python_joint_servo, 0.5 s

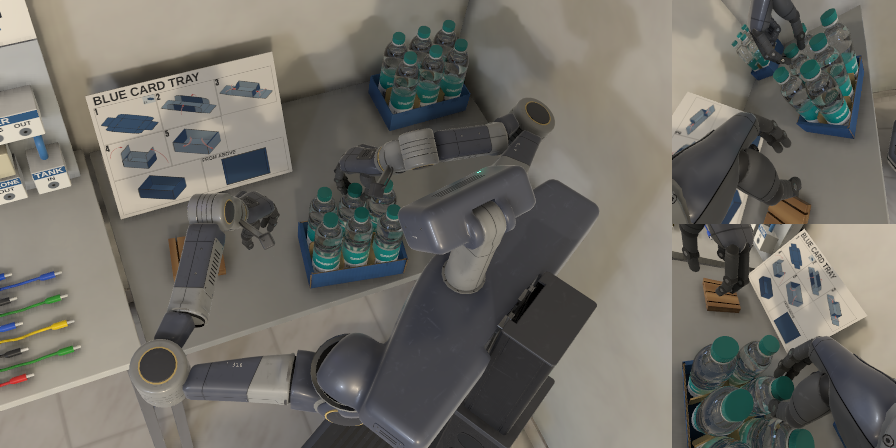R joints 71 82 -72 136 66 -87 54, 374 -201 212, 0 0 -100, 99 11 0, 27, tips 14 22 124, 24 63 125, 6 64 126, -10 43 56, -22 42 51. L joints 31 89 -84 90 106 -63 -30, 461 0 193, 0 0 -100, -8 100 0, 42, tips 15 -18 125, 24 -75 126, 7 -75 126, -10 -40 66, -22 -39 60. Torso joints 537. Base. Camera -149 672 1635, 29 -46 -84, -78 -62 7
right.servo_j([1.240, 1.424, -1.255, 2.381, 1.155, -1.527, 0.948])
right.gripper.move(0.027)
right.move_thumb(0.014, 0.022, 0.124)
right.move_index(0.024, 0.063, 0.125)
right.move_middle(0.006, 0.064, 0.126)
right.move_ring(-0.010, 0.043, 0.056)
right.move_little(-0.022, 0.042, 0.051)
left.servo_j([0.541, 1.548, -1.463, 1.572, 1.853, -1.100, -0.520])
left.gripper.move(0.042)
left.move_thumb(0.015, -0.018, 0.125)
left.move_index(0.024, -0.075, 0.126)
left.move_middle(0.007, -0.075, 0.126)
left.move_ring(-0.010, -0.040, 0.066)
left.move_little(-0.022, -0.039, 0.060)
torso.move(0.537)
base.move(0.000, 0.000, 0.000)

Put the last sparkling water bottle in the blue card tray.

right.servo_j([1.239, 1.425, -1.253, 2.380, 1.158, -1.528, 0.948])
right.gripper.move(0.042)
right.move_thumb(0.015, 0.018, 0.124)
right.move_index(0.024, 0.074, 0.125)
right.move_middle(0.006, 0.075, 0.126)
right.move_ring(-0.010, 0.040, 0.064)
right.move_little(-0.021, 0.039, 0.057)
left.move_middle(0.007, -0.076, 0.126)
left.move_little(-0.021, -0.039, 0.059)
